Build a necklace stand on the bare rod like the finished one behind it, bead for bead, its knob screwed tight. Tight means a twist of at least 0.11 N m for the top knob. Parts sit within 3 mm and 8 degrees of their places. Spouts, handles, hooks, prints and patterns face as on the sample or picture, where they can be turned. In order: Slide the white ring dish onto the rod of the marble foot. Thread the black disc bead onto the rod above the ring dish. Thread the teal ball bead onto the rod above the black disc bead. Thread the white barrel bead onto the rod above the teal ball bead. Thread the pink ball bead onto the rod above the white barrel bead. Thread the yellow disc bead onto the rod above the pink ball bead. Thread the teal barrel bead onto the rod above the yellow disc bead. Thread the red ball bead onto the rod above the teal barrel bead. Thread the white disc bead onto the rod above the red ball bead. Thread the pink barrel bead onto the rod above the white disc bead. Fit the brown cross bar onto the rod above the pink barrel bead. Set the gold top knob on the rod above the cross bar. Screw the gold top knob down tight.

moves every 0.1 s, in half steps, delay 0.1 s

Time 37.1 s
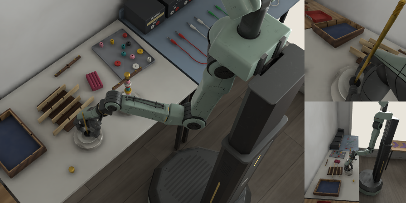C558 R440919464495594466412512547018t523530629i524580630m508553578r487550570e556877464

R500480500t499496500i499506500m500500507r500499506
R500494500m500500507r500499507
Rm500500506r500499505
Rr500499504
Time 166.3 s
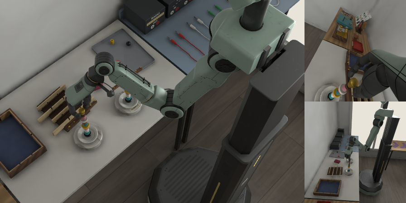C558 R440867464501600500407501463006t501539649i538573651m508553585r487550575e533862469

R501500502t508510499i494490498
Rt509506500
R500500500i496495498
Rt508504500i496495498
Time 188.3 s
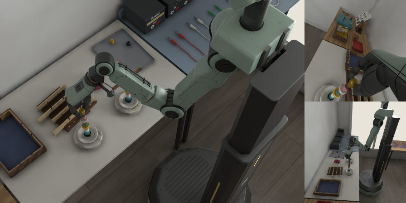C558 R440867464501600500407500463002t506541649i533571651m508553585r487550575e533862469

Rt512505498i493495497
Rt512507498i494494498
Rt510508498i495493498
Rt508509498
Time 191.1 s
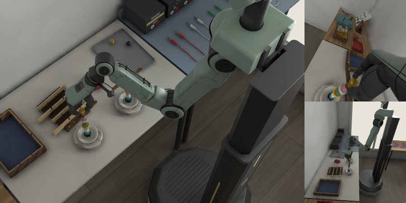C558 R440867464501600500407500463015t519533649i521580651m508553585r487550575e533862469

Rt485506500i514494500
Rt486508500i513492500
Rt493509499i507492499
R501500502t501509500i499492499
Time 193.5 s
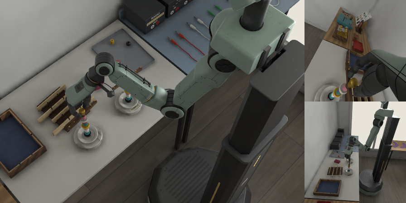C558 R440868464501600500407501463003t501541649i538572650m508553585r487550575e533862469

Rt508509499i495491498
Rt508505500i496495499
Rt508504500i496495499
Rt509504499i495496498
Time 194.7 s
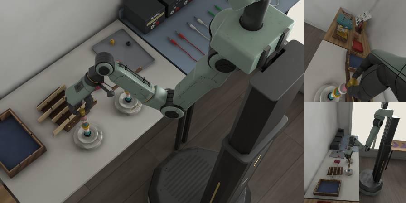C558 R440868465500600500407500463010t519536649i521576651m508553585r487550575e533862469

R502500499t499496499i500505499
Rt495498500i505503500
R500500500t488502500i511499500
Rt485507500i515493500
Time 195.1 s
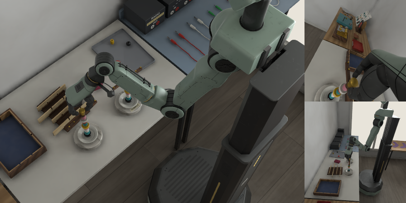C558 R440868465501600500407500463015t513532649i527580651m508553585r487550575e533862469

Rt487509500i512491500
Rt495508500i505492500
Rt503509500i498492499
Rt507510499i494491498
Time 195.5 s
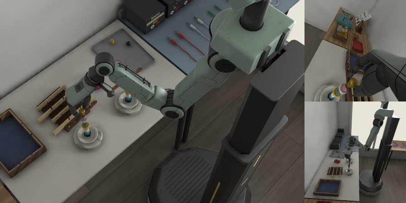C558 R440868465501600500407501463002t502541649i538571651m508553585r487550575e533862469

Rt508506500
Rt508504500
Rt508503499i496495498
Rt509503499i495496498
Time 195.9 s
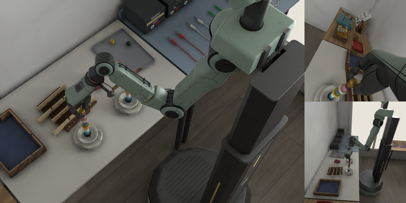C558 R440867465501600500407500463000t506543649i535569651m508553585r487550575e533862469

Rt510504499i494496498
Rt510505498i493495497
Rt511506498i493494498
Rt511507498i494493498
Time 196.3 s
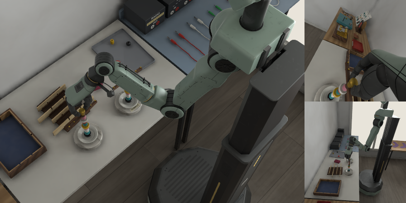C558 R440868465501600500407500463007t511538649i527574651m508553585r487550575e533862469

Rt510508498i496492498
Rt505500499i497501499
Rt502497499i498503499
Rt501496500i500505500
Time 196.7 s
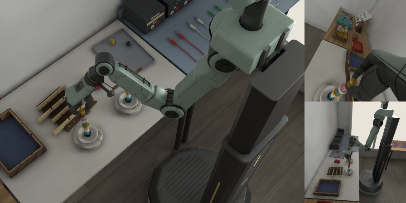C558 R440868465501600500407500463011t518535649i521577651m508553585r487550575e533862469

Rt498497500i503503500
Rt492500500i509500500
Rt485505500i513495500
Rt485508500i514492500
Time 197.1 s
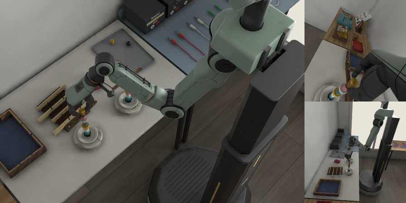C558 R440868465501600500407500463015t513533649i528580650m508553585r487550575e533862469

Rt491509500i508492500
Rt500509499i501492499
Rt506510499i495491498
Rt508509499i494491498
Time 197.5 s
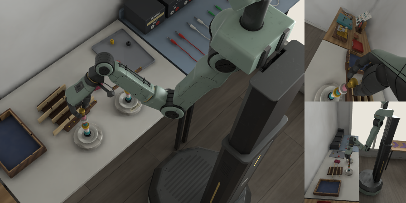C558 R440868465501600500407501463000t503543649i537569650m508553585r487550575e533862469

Rt508504500i496494499
Ri496495498
Rt509503500i495496498
Rt510504499i494496498
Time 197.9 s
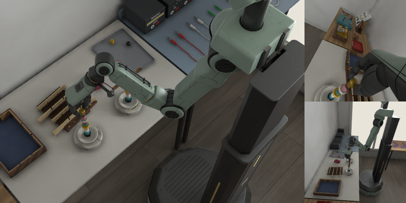C558 R440867464501600500407500463001t506542649i533571651m508553585r487550575e533862469

Rt511504499i493496498
Rt512505498i493495497
Rt511506498i494493497
Rt510508498i496492498
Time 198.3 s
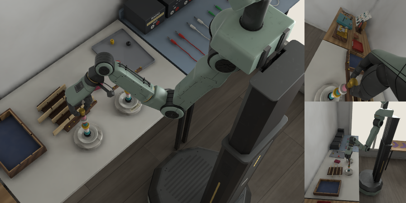C558 R440868465501600500407500463008t513537649i525575651m508553585r487550575e533862469

Ri498492498
Rt503498500i498502500
Rt501495499i499504499
Rt500496499i501504499
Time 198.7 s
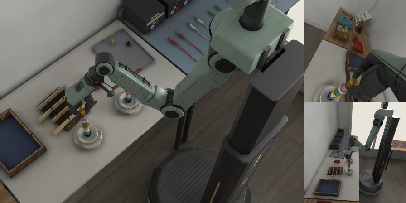C558 R440868465501600500407500463011t519535649i521577651m508553585r487550575e533862469

Rt494498500i506502500
R500500500t488503500i512498500
Rt484507500i514493500
Rt488509500i510491500
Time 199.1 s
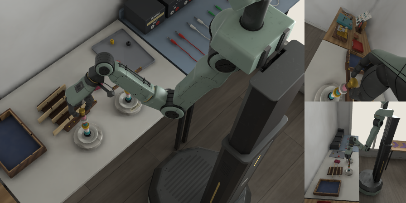C558 R440868465501600500407500463013t510534649i531578650m508553585r487550575e533862469

Rt496509500i503492500
Rt504509500i497492499
Rt508510499i495491498
Rt508505500i496494499
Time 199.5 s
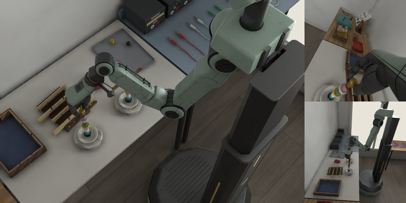C558 R440868465501600500407501463000t503544649i536569650m508553585r487550575e533862469

Rt508504499i496495498
Rt508503499i496496498
Rt509503499i495496498
Rt510504499i494496498
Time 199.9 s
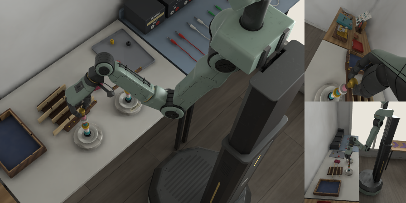C558 R440868465501600500407500463002t507541649i533571651m508553585r487550575e533862469

Rt511505498i493495497
Rt511506498i493494497
Rt510507498i494493498
Rt509509498
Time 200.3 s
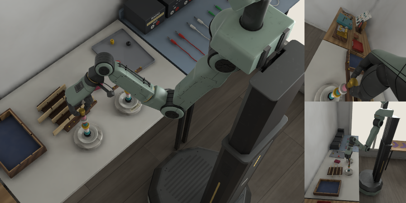C558 R440868465501600500407500463009t514537649i524575650m508553585r487550575e533862469

Rt504500500i497501500
Rt502497500i499504500
Rt501496500i500504500
Rt497497500i504503500
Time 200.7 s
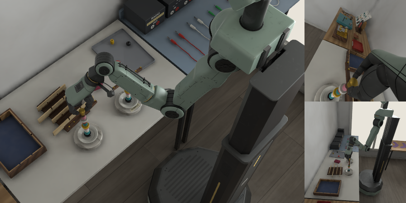C558 R440868465501600500407500463013t518534649i521578651m508553585r487550575e533862469

Rt490501500i510499500
Rt485506500i514495500
Rt486509499i513492499
Rt493509499i506492499
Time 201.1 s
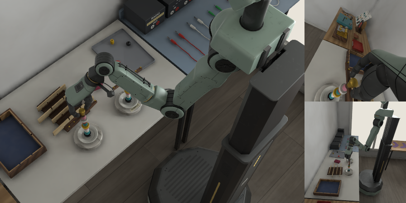C558 R440868465501600500407500463011t506536650i534577651m508553585r487550575e533862469

Rt502509499i500492499
Rt507509500i495491499
Rt508508499i495491498
Rt508504500i496495498
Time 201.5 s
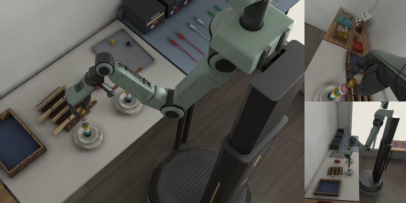C558 R440868465501600500407500463000t504544649i536569651m508553585r487550575e533862469

Rt508503500i496495498
Rt509503500i495496498
Rt510504499i494496498
Rt511504498i493495497
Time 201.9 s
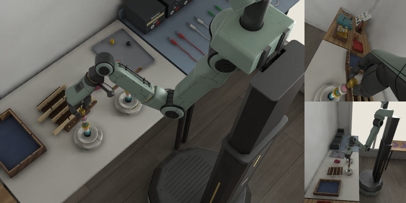C558 R440868464501600500407500463003t506541649i532571651m508553585r487550575e533862469

Rt512505498i493494498
Rt511507498i494493498
Rt509508498i495493498
Rt508509498
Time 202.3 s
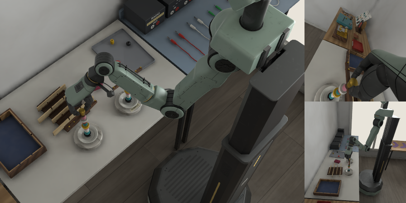C558 R440868465500600500407500463009t517536649i522575651m508553585r487550575e533862469

Rt503498500i499503500
Rt501495500i500505500
Rt498496500i502504500
Rt492499500i507501500
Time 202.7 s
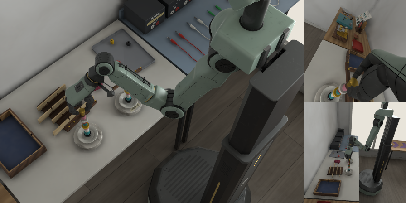C558 R440868465501600500407500463014t519533649i521579651m508553585r487550575e533862469

Rt486504500i513497500
Rt485508500i514493500
Rt490509499i509492499
Rt498509499i502492499
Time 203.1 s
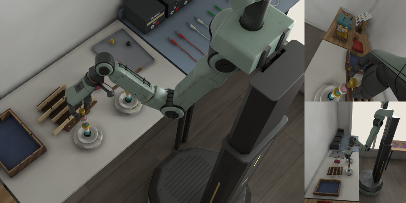C558 R440868465501600500407501463008t503537650i536575651m508553585r487550575e533862469

Rt505509499i496491498
Rt508509499i495491498
Rt508505500i496494499
Rt508504500i496495499
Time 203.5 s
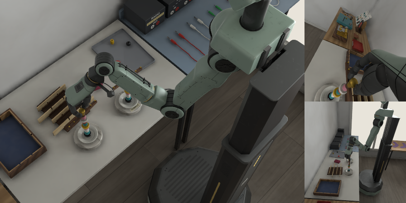C558 R440868465501600500407501463000t504544649i535569650m508553585r487550575e533862469

Rt509504499i496496498
Rt510504499i495496498
Rt511504499i494496498
Rt511505498i493495497
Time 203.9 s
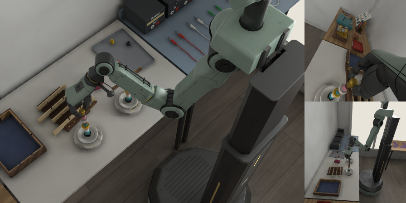C558 R440868465501600500407500463004t508540649i532572651m508553585r487550575e533862469

Rt511506498i493494498
Rt511508498i494493498
R502500499t509509498
Rt504499500i498501500
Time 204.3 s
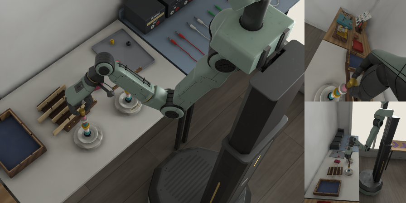C558 R440868465500600500407500463009t517536649i522576651m508553585r487550575e533862469

Rt502496499i500504499
Rt501496499i500504499
Rt496498500i505502500
Rt489502500i511499500
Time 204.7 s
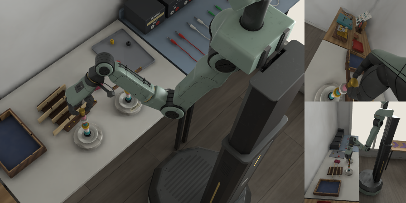C558 R440868464501600500407500463015t519533649i521580650m508553585r487550575e533862469

Rt484506500i514494500
Rt486508500i512492500
Rt494509500i505492500
Rt503510500i498491499
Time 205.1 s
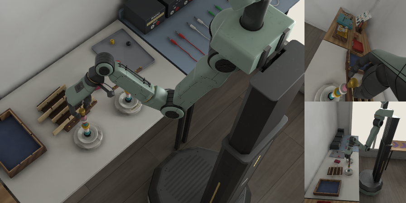C558 R440868464501600500407501463006t501538649i538573651m508553585r487550575e533862469

Rt508510499i494490498
Rt509506500i495494499
Ri496495498
Rt508503500i496495498
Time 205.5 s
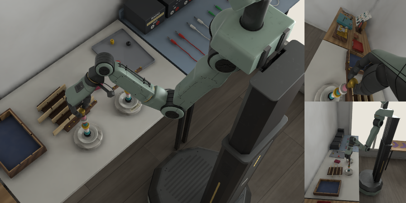C558 R440868464501600500407500463000t505544649i534569651m508553585r487550575e533862469

Rt508503499i495496498
Rt510503498i494496497
Rt511504498i494495497
Rt511506498i493494498
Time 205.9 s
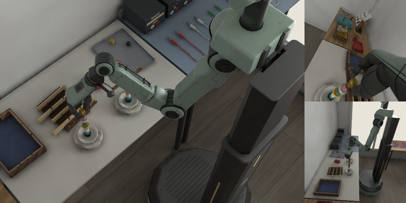C558 R440868465501600500407501463006t510539649i529574650m508553585r487550575e533862469

Rt511507498i494493498
Rt510508498i496493498
Rt505499500i497501500
Rt503497500i498503500
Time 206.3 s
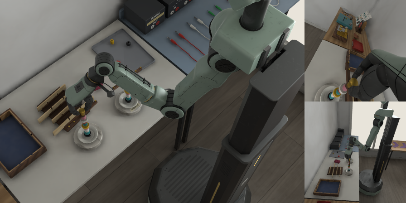C558 R440868465500600500407500463010t517536649i522576651m508553585r487550575e533862469

Rt502496500i499505500
Rt498497500i503503500
Rt491500500i509500500
Rt486505500i514495500
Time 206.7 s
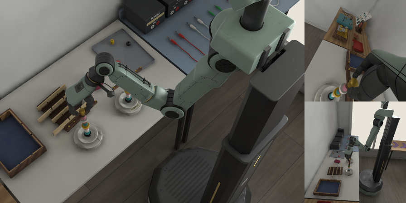C558 R440868464501600500407500463016t517532649i523580651m508553585r487550575e533862469

Rt485508500i513492500
Rt492509499i508492499
Rt500509499i501492499
Rt506509499i496491498
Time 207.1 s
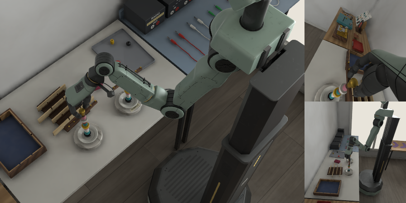C558 R440868464501600500407501463003t502541649i538571650m508553585r487550575e533862469

Rt507508499i494491498
Rt508505500i496495499
Rt508504500i496496498
Rt509504500i495496498
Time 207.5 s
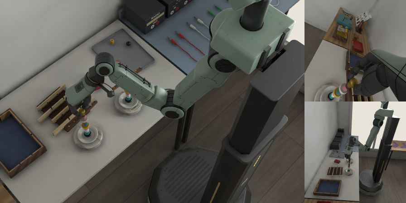C558 R440868464501600500407500463000t504543649i534569651m508553585r487550575e533862469

Rt510503499i494496498
Rt512504499i494496498
Rt512505498i493495497
Rt513506498i494495497
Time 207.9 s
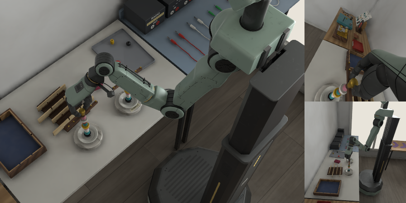C558 R440868464501600500407500463005t509539649i529573651m508553585r487550575e533862469

R501500502t512507498i494494498
Rt511508498
R501498502t506506499i498494499
Rt505500499i500500499
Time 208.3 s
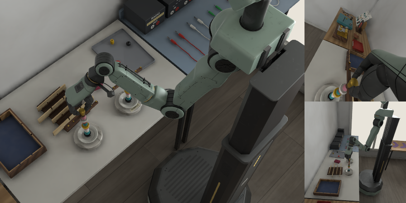C558 R440868464501600500407500463009t515537649i521576651m508553585r487550575e533862469

Rt504495500i500505500
hold
hold
R499500498
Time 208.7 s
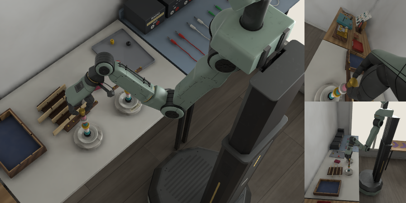C558 R440868465501600500407500463016t519532649i521580651m508553585r487550575e533862469

hold
hold
Ri499500500m500500502r500500501
Ri499500499m500499505r500499504
Rr500499504
